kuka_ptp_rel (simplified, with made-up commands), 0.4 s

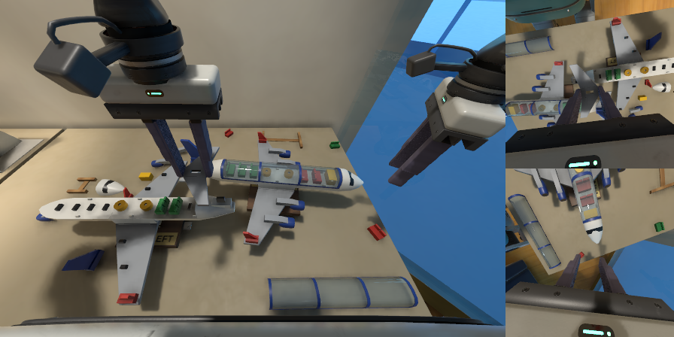R joints 118 67 -98 115 -73 101 -12, 382 -312 201, 0 0 -100, 87 -50 0, 45. L joints 133 32 -106 113 126 -85 74, 353 107 242, 1 1 -100, -1 100 1, 41. Torso joints 270. Base. Head 0 49. Camera 148 0 476, 66 0 -75, 0 -100 0

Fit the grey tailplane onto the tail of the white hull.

R: PTP_REL {A1 0.10, A2 0.11, A3 0.07, A4 -0.01, A5 0.08, A6 0.12, A7 -0.07}
L: PTP_REL {A1 -4.47, A2 -5.52, A3 -2.19, A4 3.03, A5 -4.86, A6 7.75, A7 6.29}
L: GRIP(36.2)
SET_torso({t1 -0.9})
